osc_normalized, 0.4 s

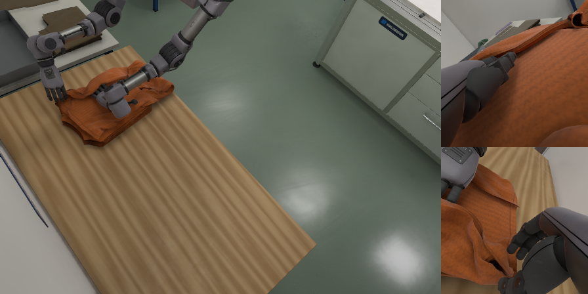R 610 -135 110, 0 0 -100, 36 93 0, 34, tips 15 22 125, 23 71 125, 5 72 125, -13 71 121, -33 72 110. L 458 -15 20, -10 -28 -95, 18 94 -29, 30, tips 56 -104 74, 30 -143 97, 5 -155 101, -20 -145 97, -44 -122 85. Base. Camera 1062 896 1362, -50 -24 -84, -63 76 16

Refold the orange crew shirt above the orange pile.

[-0.022, 0.032, -0.012, -0.169, 0.076, 0.025, 0.29, 0.000, 0.000, 0.000, 0.000, 0.000, 0.000, 0.000, 0.000, 0.000, 0.000, 0.000, 0.000, 0.000, 0.000, 0.000, 0.000, 0.000, 0.000, 0.000, 0.000, 0.000, 0.39, 0.000, 0.000, 0.000, 0.000, 0.000, 0.000, 0.000, 0.000, 0.000, 0.000, 0.000, 0.000, 0.000, 0.000, 0.000, 0.000, 0.000, 0.000]
